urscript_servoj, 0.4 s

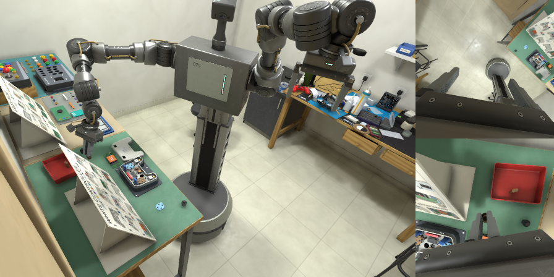R joints 93 54 -110 107 -62 -19 -37, 549 -381 108, 34 -2 -94, -5 -100 0, 11. L joints 146 -6 141 60 -79 115 70, 481 410 617, 0 0 -100, 0 -100 0, 110. Torso joints 812. Camera 1126 328 914, -74 -21 -63, -37 92 12
servoj([1.6289, 0.9478, -1.9122, 1.8740, -1.0754, -0.3355, -0.6451]) # right
rq_move(230) # right
servoj([2.5510, -0.0994, 2.4546, 1.0547, -1.3841, 2.0092, 1.2147]) # left
rq_move(0) # left
set_torso([0.812])

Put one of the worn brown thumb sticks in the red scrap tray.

servoj([1.5658, 0.9310, -1.9023, 1.5331, -0.9682, -0.2183, -0.8659]) # right
rq_move(236) # right
servoj([2.5519, -0.0999, 2.4549, 1.0561, -1.3853, 2.0085, 1.2136]) # left
